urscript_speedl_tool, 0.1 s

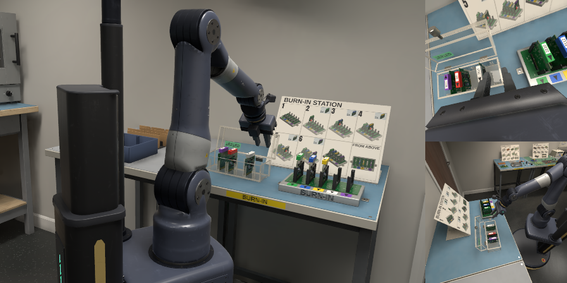R 185 294 1272, 30 79 53, 87 0 -49, 27. Base. Camera 431, 1 23 97, 100 -4 0

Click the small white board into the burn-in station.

speedl(in_tool([-0.006, -0.162, 0.051, 0.00, 0.02, 0.03]), a=5)
rq_move(193)
set_base([0.000, 0.000, 0.00])
